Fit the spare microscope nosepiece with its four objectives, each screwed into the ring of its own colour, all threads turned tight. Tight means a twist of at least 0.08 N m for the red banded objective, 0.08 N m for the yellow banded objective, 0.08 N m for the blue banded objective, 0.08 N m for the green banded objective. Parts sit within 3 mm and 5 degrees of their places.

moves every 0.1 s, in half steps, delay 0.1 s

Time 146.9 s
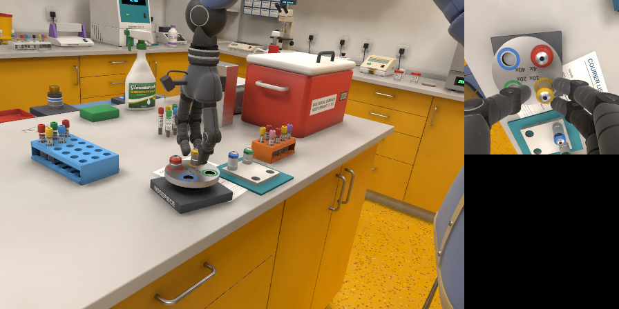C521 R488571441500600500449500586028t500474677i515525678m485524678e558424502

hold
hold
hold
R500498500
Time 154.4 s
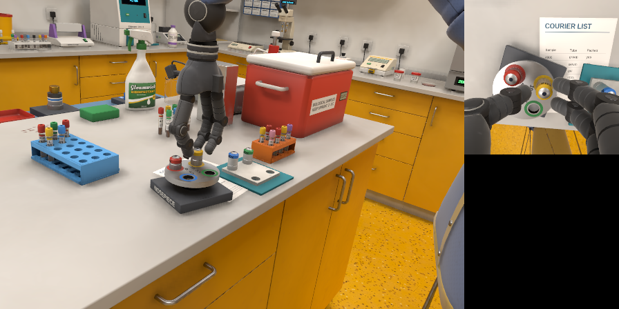C521 R487569442500600500549500587027t500474677i515524678m485524678e558426505

R504500497500402500500e501482478
R502504497498402499500
R504508497498416499500e495504502
R503510499500436500500e489532528
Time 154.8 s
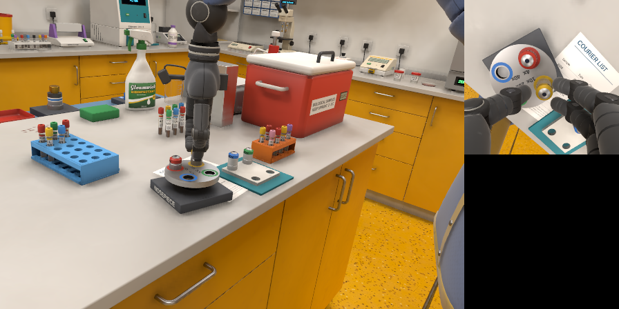C521 R488569441500600500478500598027t500474677i515524678m485524678e559421500

R503508499500462500500e489536533
R501502498500484500500e494522519
hold
hold
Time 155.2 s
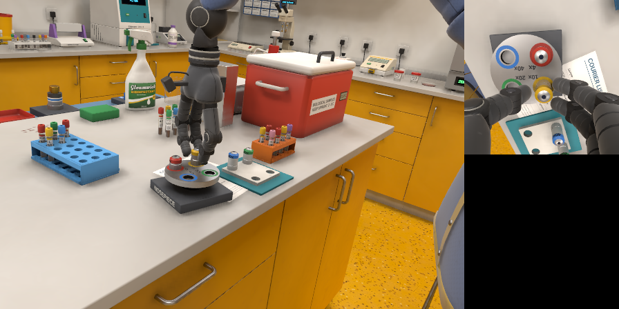C521 R488571442500600500449500586027t500474677i515524678m485524678e558426504

hold
hold
R501500498t500505500i500495500m500496500
R501502498
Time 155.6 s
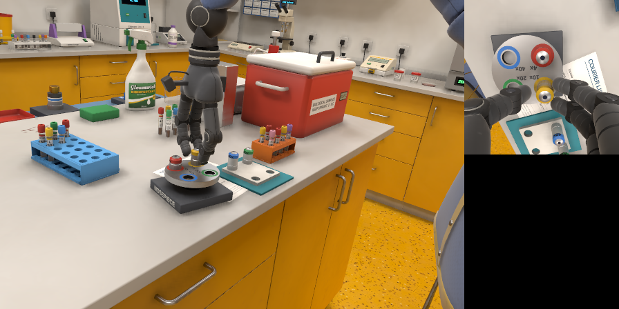C521 R488571441500600500449500586027t500474677i515524678m485524678e557426504

Rt500505500i500494500
R502500497t500505500i500494500m500496501
R502500497500504500500t500505500i500494500m500496501
R502500497500510500500t500505500i500499499m500495500
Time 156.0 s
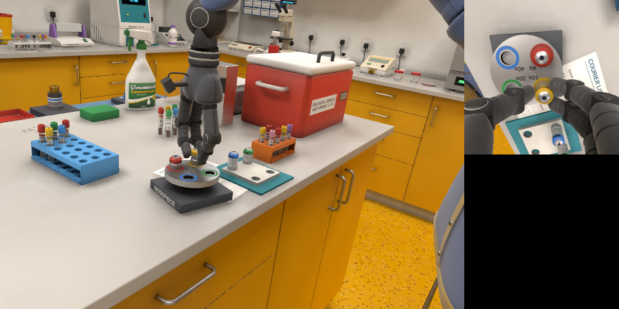C521 R488571442500600500449500586018t500480677i515519679m485520678e557426504

R502498497500524500500t500503499i500496499m500497499
R500498496500540500500t500508497i500492497m500493497
R499500497500564500500t500513494i500486495m500489495e494518515
R499498497502584501500t500514494i500486495m500488495
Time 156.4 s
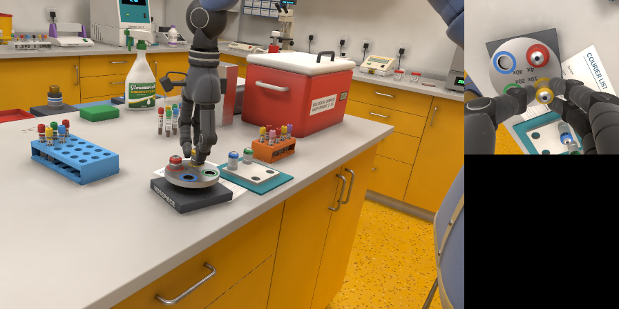C521 R488572441500600500465500594014t500482677i515518679m485519679e557428506

R499498497502594501500t500515493i500486495m500487495
R499498497500598500500e493530521
R499498497500598500500
R499498497503598499500m500488496
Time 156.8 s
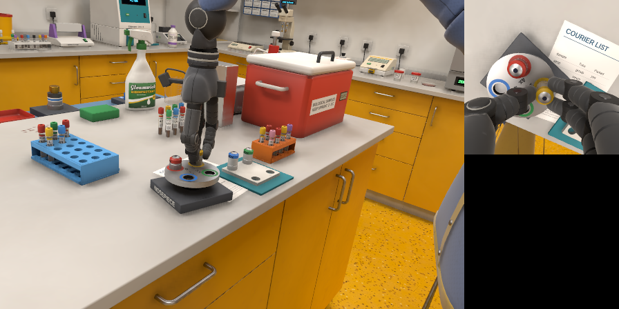C521 R487572441500600500530500595012t500483676i515517678m485518678e556432510

R501496498501598498500e492528518
R501496498500598500500
R501498498502598501500e496524519
R501498498502598501500
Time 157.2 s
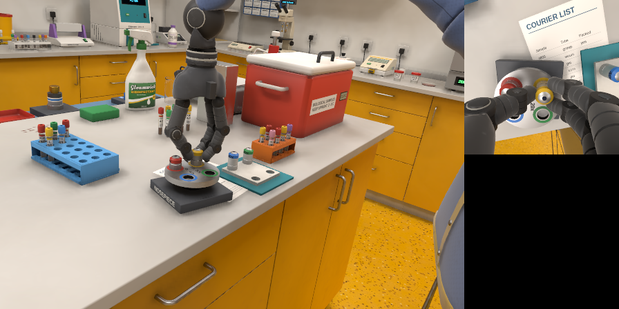C521 R487572442500600500586500551012t500483676i515517678m485517678e555438514

R501496498500598500500
R501496498500596500500e495526518
R502498497501598498500
R502496497501598498500e495524513
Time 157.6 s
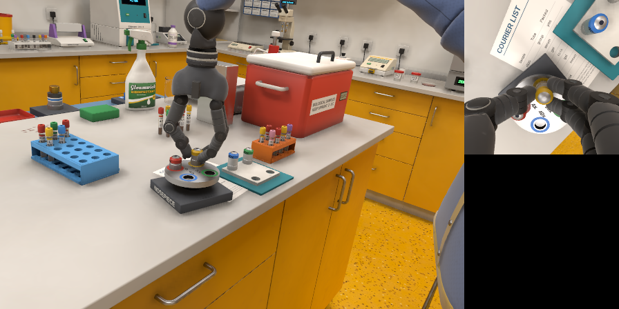C521 R487572443500600500598500481012t500482676i515517678m485517678e554443517

R504496497500598500500
R504496497502598501500e497524514
R504496497503596499500
R503496495501598498500e496522511
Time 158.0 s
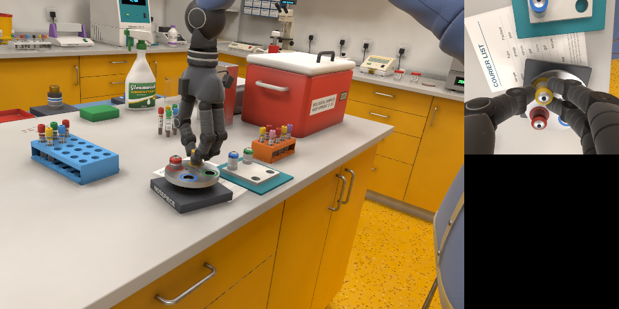C521 R487572443500600500560500420012t500482676i515516678m485517678e553447520

R503496495500598500500
R505496496502598501500
R505496496502598501500e496522511
R503496495500596500500
